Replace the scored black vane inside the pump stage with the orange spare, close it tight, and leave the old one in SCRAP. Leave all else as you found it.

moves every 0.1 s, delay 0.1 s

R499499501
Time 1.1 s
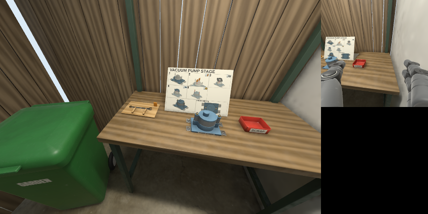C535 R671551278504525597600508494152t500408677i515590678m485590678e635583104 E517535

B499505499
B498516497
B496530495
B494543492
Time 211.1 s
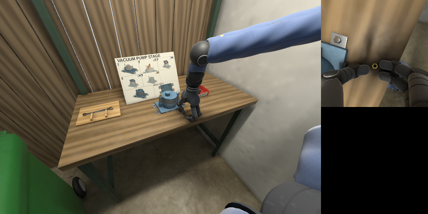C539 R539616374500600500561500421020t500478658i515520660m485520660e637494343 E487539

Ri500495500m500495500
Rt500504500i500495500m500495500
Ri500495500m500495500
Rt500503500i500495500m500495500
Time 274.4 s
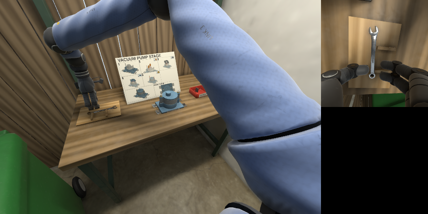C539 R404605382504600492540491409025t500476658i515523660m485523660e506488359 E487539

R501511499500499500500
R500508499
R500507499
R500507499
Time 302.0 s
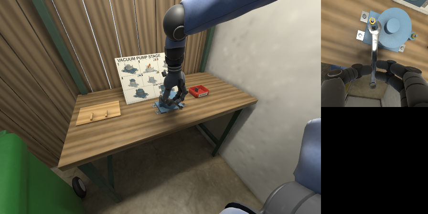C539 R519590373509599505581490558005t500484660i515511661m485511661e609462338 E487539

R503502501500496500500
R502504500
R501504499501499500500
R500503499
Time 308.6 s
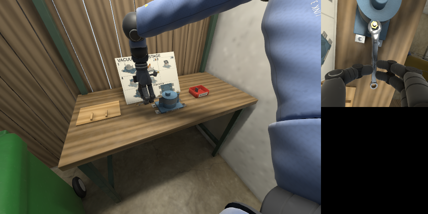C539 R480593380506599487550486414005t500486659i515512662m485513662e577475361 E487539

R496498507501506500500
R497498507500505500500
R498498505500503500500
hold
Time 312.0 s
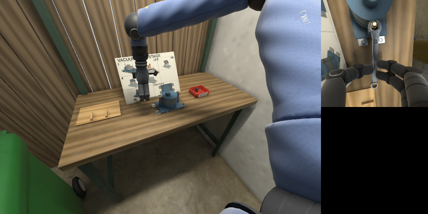C539 R476593387502599485521485403005t500487660i515513662m485514663e576480363 E487539

R499498498501498500500
R499498497501497500500
R500498495501495500500
R500498494501495500500
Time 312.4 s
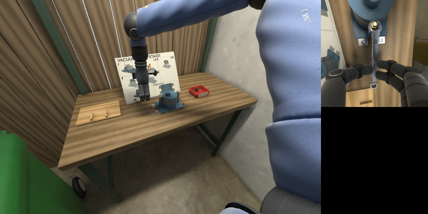C539 R476593386502599486526486404004t500486660i515513662m485513662e576479363 E487539

R500498495500496500500
R500499497500497500500
hold
R499499499500500500500
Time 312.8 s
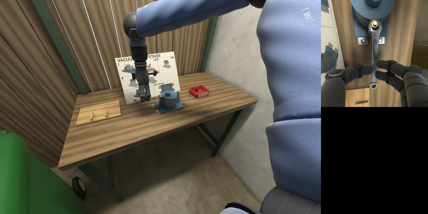C539 R477593385503599486530486406004t500486660i515513662m485513662e576479362 E487539

hold
R499498498501500500500
R500498497506500502500t500511492i500488493m500488493
R500497496511499504500m500489493
R499496496509499503500t500510493i500489494
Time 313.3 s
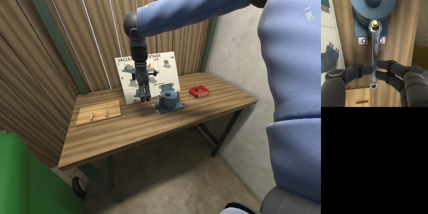C539 R477593385501600492530492405005t500485660i515512662m485512662e581478361 E487539

R497497496i500490494m500490494
R495499497m500491495
R494499496i500491495
R494498495t500510493m500492496
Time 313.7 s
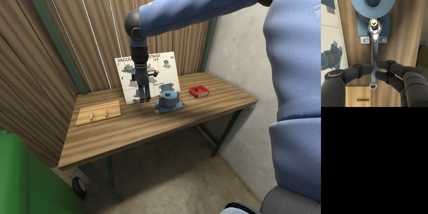C539 R476593384499600498531498405005t500485660i515512661m485512661e580478361 E487539

R494497495
hold
hold
hold
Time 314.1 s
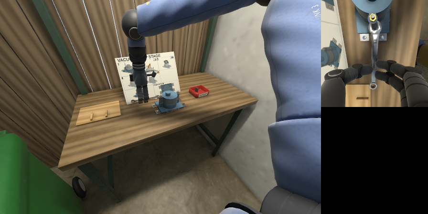C539 R474593383499600498531498405005t500485660i515512662m485512662e579477361 E487539

R499488499e500494496
R501477499e501487491
R507473498500495499500
R516475497500488499500
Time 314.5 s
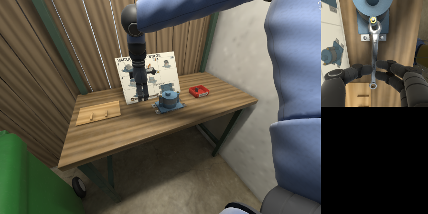C539 R475587383499600498532498405005t500485660i515512662m485512662e581472357 E487539

R528485497500481499500
R537494497500475499500
R540499497499472498500e526494487
R539499497499472498500e524493485
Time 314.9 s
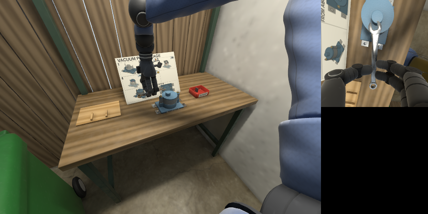C539 R488582382501600497560497420005t500485660i515512662m485512662e592469351 E487539

R539499496500472498500e525494485
R540498496500472498500
R540498496500472498500
R539499496500472497500
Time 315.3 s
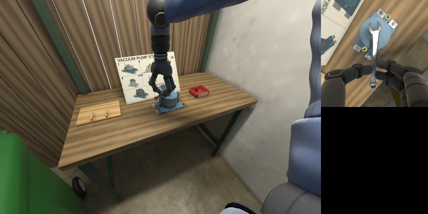C539 R507581381504600498588495453005t500485660i515512662m485512662e605467344 E487539

R539499496500472497500e525497484
R539499496500472498500e527498482
R540498496500473498500e528500482
R539500496500474498500e526502483
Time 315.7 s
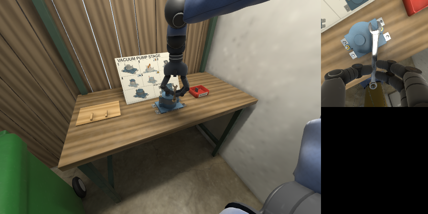C539 R525582380508600500600492495005t500485660i515512662m485512662e617466336 E487539

R530507497500478498500
R520513498500485498500
R510516498500492498500
R502515498
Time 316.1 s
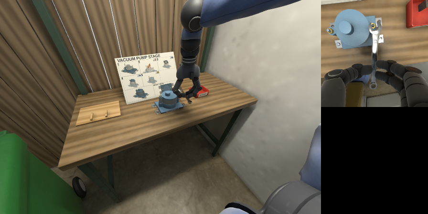C539 R537586379509600501597491524005t500485660i515512662m485512662e624468333 E487539

R499508499m500493497
R499501499
hold
hold
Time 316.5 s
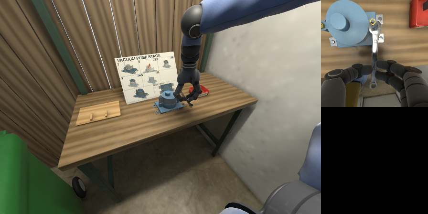C539 R537590379510599502596490525005t500485660i515512662m485512662e624470334 E487539

R499501498501500498500
R498504497501501496500
R498504496
R499504497500500499500
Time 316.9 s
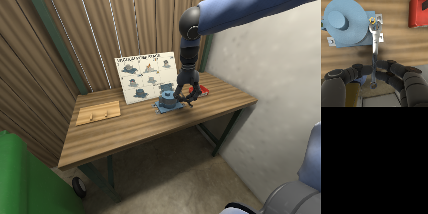C539 R537591379513599502596486524004t500485659i515512662m485512662e621469336 E487539

R500503498
R500502499
hold
R498499500
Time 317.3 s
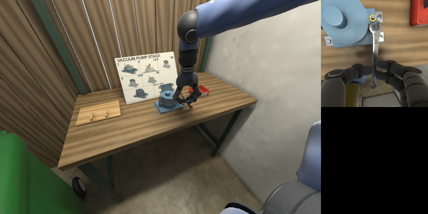C539 R537593378514599502596486524004t500486658i515512662m485512663e620469337 E487539

hold
Ri500490493
hold
hold
hold
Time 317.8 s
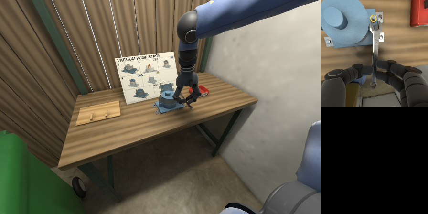C539 R537593379514599502596486524004t500486658i515512662m485512663e620469337 E487539

R499499499
R499500499
hold
hold
R499498500
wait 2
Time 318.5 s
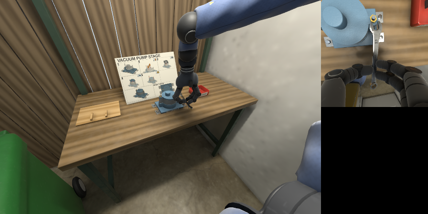C539 R537593379514599502596486524004t500486658i515512662m485512663e620470338 E487539

hold
R498498499t500508495i500489492m500492495
R498498500
hold
R498499501
R498499503
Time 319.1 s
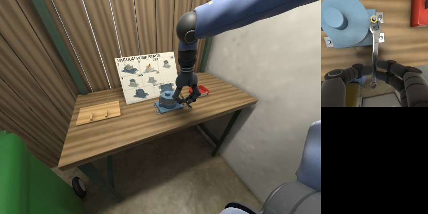C539 R537593379514599502596486524004t500486658i515512662m485512662e620470338 E487539

R499498499
hold
hold
Rt500507497
